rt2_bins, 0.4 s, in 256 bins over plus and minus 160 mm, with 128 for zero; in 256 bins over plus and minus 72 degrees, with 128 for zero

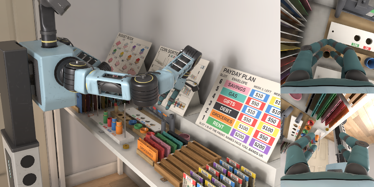R 437 -293 251, -27 32 -91, -77 -64 0, 60, tips 19 -38 131, 19 38 131, -19 38 131, -19 -38 131. L 474 206 85, 45 12 -88, 25 -97 0, 0, tips 19 8 131, 19 -6 131, -19 -18 131, -19 15 131. Base. Camera -395 -1441 788, 49 80 -34, 85 -52 0

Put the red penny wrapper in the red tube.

0 128 128 128 128 128 128 118 128 128 128 128 128 128 128 128 128 128 128 128 128 127 145 128 128 128 255 128 128 128 128 128 128 128 128 128 128 128 128 128 128 128
